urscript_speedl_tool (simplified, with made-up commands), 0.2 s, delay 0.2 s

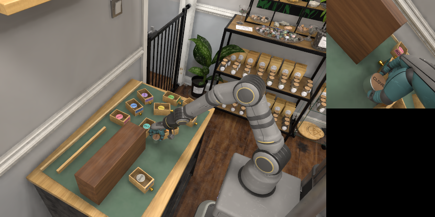R 25 883 752, 0 100 -1, -90 0 44, 20, tips 13 16 104, 13 61 105, 5 37 59. Base. Camera 939, 5 68 74, 100 -7 0

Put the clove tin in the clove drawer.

speedl(in_tool([-0.225, -0.044, -0.015, -0.02, 0.00, -0.07]), a=5)
rq_move(238)
set_thumb([0.000, 0.000, 0.000])
set_index([0.000, 0.000, 0.000])
set_middle([0.000, 0.000, 0.000])
set_base([0.000, 0.000, 0.00])
